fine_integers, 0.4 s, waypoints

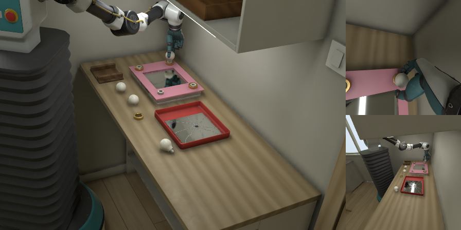R 516 -487 90, -38 0 -93, 93 0 -38, 54, tips 15 12 124, 24 81 126, 7 82 126, -9 40 66, -21 39 59. Base. Camera -1412 -765 1033, 83 10 -55, 16 -98 6
51646,-48727,9021,-20046,-20109,3930,5416,1528,1233,12425,2399,8103,12573,659,8195,12567,-947,3997,6579,-2134,3902,5945,0,0,0

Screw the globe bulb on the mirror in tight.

51726,-48818,9002,-14004,-25541,4926,3024,1527,2433,12425,2400,6903,12573,659,6895,12567,-947,3959,6524,-2061,3894,5920,2,7,2
